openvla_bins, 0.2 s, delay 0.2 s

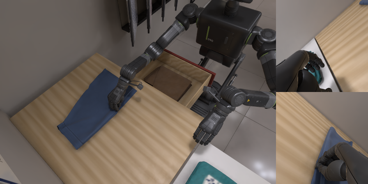R -116 93 1077, -5 69 73, -64 54 -55, 0, tips 15 51 122, 23 54 125, 4 50 125, -12 48 121, -27 50 109. L 287 190 852, -6 67 74, 72 -48 50, 55, tips 15 -12 124, 21 -81 126, 4 -82 126, -13 -83 122, -28 -85 110. Base. Camera 1110, -6 -58 -81

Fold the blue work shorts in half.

129 129 130 128 128 128 0 128 128 128 128 128 128 128 128 128 128 128 128 128 128 128 128 128 128 128 128 128 147 128 128 128 128 128 128 128 128 128 128 128 128 128 128 128 128 128 128
